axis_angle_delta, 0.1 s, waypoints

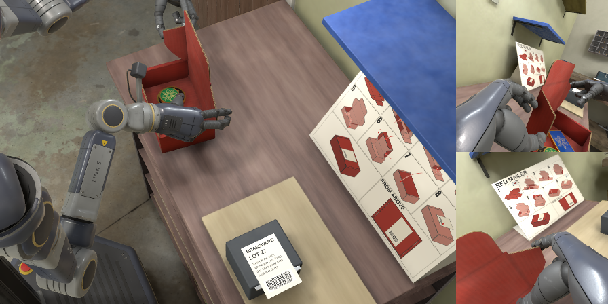R 491 39 911, 66 49 -57, 60 -80 1, 96, tips 15 -12 123, 23 105 125, 7 106 125, -10 40 66, -22 39 59. L 526 283 907, -38 -81 -44, -78 54 -31, 42, tips 15 -18 124, 24 -74 125, 6 -75 125, -10 -40 67, -21 -39 59. Base. Camera 210 -648 1878, 24 48 -84, 90 -45 0

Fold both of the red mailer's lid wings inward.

right position: -2.1 1.4 -0.1; rotation: 0.08 -0.10 0.99 2.7; thumb: 0.0 0.0 0.1; index: 0.0 0.0 0.0; middle: 0.0 -0.1 0.0; ring: 0.0 0.0 -0.1; little: 0.0 0.0 0.0
left position: 0.0 0.0 0.0; rotation: 0.20 -0.23 0.95 0.5; gripper: 4.3; thumb: 0.0 0.0 0.0; index: -0.1 -0.1 0.0; middle: 0.0 -0.1 0.0; ring: 0.0 0.0 0.0; little: 0.0 0.0 0.0
base: 0.0 -0.1 0.0
